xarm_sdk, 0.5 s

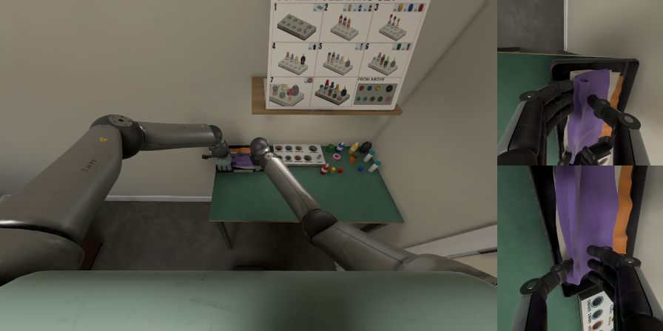R 677 -44 46, 37 -1 -93, 93 0 37, 21, tips 0 -20 145, 23 19 146, 0 19 146, -23 19 146. L 675 117 47, 37 -1 -93, 93 -1 37, 22, tips 0 20 145, 23 -19 146, 0 -19 147, -23 -19 147. Base. Head 0 54. Camera 129 1 784, 58 0 -81, 0 -100 0
right.set_servo_cartesian([677.2, -43.7, 46.3, 158.0, 0.3, 89.6])
right.set_gripper_position(145)
right.move_thumb(0.0, -20.2, 145.1)
right.move_index(23.0, 19.1, 146.4)
right.move_middle(0.0, 18.9, 146.5)
right.move_ring(-23.0, 18.5, 146.3)
left.set_servo_cartesian([675.2, 117.1, 46.7, 158.3, 0.2, 89.2])
left.set_gripper_position(145)
left.move_thumb(0.0, 20.4, 144.9)
left.move_index(23.0, -19.1, 146.5)
left.move_middle(0.0, -18.9, 146.6)
left.move_ring(-23.0, -18.9, 146.5)
base.move(0.0, 0.0, 0.0)
head.move(0.1, 54.3)

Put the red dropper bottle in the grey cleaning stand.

right.set_servo_cartesian([662.1, -44.0, 64.1, 158.3, 0.3, 89.4])
right.set_gripper_position(152)
right.move_thumb(0.0, -20.6, 145.4)
right.move_index(23.0, 19.2, 146.3)
right.move_middle(0.0, 19.7, 146.3)
right.move_ring(-23.0, 18.7, 146.2)
left.set_servo_cartesian([660.1, 116.8, 64.1, 158.3, 0.2, 89.2])
left.set_gripper_position(149)
left.move_thumb(0.0, 21.2, 144.8)
left.move_index(23.0, -19.0, 146.5)
left.move_middle(0.0, -18.7, 146.8)
left.move_ring(-23.0, -18.5, 147.0)
base.move(0.0, -0.2, 0.0)
